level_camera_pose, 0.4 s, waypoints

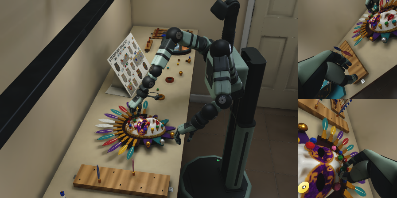R -89 1127 1389, -1 100 0, -82 -1 -57, 6, tips 13 26 105, 13 50 105, 6 38 54, -8 36 48. L 144 1009 1063, 0 100 0, 100 0 -8, 27, tips 13 -20 104, 18 -58 105, 3 -59 105, -10 -59 102. Base. Camera 1249, -1 59 81, 100 1 0
R478782597499600500418499443006t500500500i500500500m500500500r500500500 L536752516500600500600500492027t500500500i500500500m500500500r500500500 B500500500

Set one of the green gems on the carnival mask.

R478783597499600500417499444000t501507498i501494498 L536752516500600499600500492026r500500501
